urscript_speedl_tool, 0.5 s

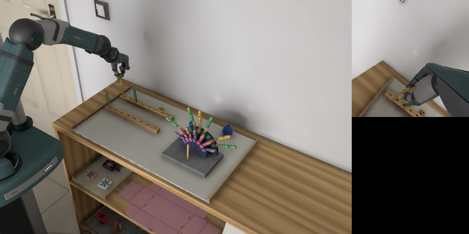R -241 915 1459, -5 100 5, 60 -1 80, 1, tips 15 35 124, 16 57 126, 6 43 73. Base. Camera 1075, 0 62 79, 100 0 0

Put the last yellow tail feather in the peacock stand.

speedl(in_tool([-0.186, -0.064, -0.029, -0.12, -0.23, -0.01]), a=5)
rq_move(255)
set_thumb([0.000, 0.000, 0.000])
set_index([0.000, 0.000, 0.000])
set_middle([0.000, 0.000, 0.000])
set_base([0.000, 0.000, 0.000])
